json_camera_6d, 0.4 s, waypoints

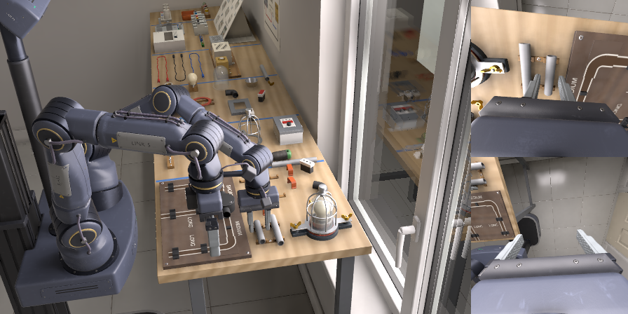R -51 161 1166, 5 85 52, 14 51 -85, 110. L 68 199 1572, 5 85 52, -99 12 -9, 36. Base. Camera 1023, -6 -85 -52
{"right": {"position": [-0.051, 0.161, 1.166], "rotation": [0.989, -0.118, 0.091, 0.139, 0.509, -0.849], "gripper": 0.110}, "left": {"position": [0.068, 0.199, 1.572], "rotation": [0.138, 0.508, -0.850, -0.989, 0.118, -0.090], "gripper": 0.036}, "base": [0.000, 0.000, 0.000]}

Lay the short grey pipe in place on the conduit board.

{"right": {"position": [-0.051, 0.161, 1.166], "rotation": [0.989, -0.119, 0.091, 0.139, 0.508, -0.850], "gripper": 0.110}, "left": {"position": [0.070, 0.213, 1.580], "rotation": [0.151, 0.505, -0.850, -0.987, 0.126, -0.100], "gripper": 0.036}, "base": [0.001, 0.000, -0.001]}
